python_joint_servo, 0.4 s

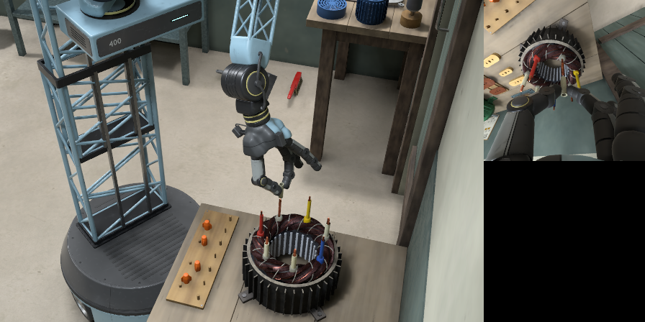R joints -41 52 -45 122 -71 -35 -3, 703 69 1068, 39 10 -92, -11 99 6, 6, tips 0 -17 175, 30 94 177, 0 13 178, -30 99 175. Torso joints 759. Base. Camera 1484 -677 2140, -57 46 -68, 62 78 1
arm.servo_j([-0.723, 0.914, -0.789, 2.128, -1.240, -0.611, -0.048])
arm.gripper.move(0.006)
arm.move_thumb(0.000, -0.017, 0.175)
arm.move_index(0.030, 0.094, 0.177)
arm.move_middle(0.000, 0.013, 0.178)
arm.move_ring(-0.030, 0.099, 0.175)
torso.move(0.759)
base.move(0.000, 0.000, 0.000)

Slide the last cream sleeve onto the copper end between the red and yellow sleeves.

arm.servo_j([-0.714, 0.934, -0.780, 2.127, -1.209, -0.625, -0.074])
arm.gripper.move(0.000)
arm.move_thumb(0.000, -0.010, 0.173)
arm.move_middle(0.000, 0.002, 0.174)
arm.move_ring(-0.030, 0.100, 0.175)
